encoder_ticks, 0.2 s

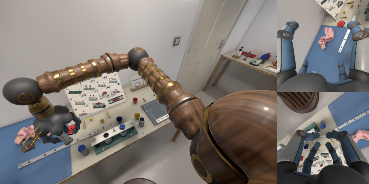R joints 9 95 -85 113 96 -93 91, 471 144 258, 0 0 -100, 98 22 0, 36, tips 0 -28 179, 28 0 179, 0 27 179, -27 0 179. L joints 104 55 -63 116 -79 79 -117, 556 537 310, 66 -53 -54, -56 -82 12, 195, tips 0 110 179, 110 0 179, 0 -110 179, -110 0 179. Torso joints 323. Base. Camera 108 -36 753, 64 -35 -68, -48 -88 0
2148,3125,1076,3329,3137,994,3089,36,0,-28,179,28,0,179,0,27,179,-27,0,179,3231,2673,1327,3367,1145,2952,716,195,0,110,179,110,0,179,0,-110,179,-110,0,179,323,0,0,2048

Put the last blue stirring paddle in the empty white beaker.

2148,3113,1068,3332,3123,997,2988,36,0,-28,179,28,0,179,0,28,179,-27,0,179,3231,2673,1327,3367,1145,2952,716,195,0,110,179,110,0,179,0,-110,179,-110,0,179,323,0,0,2048
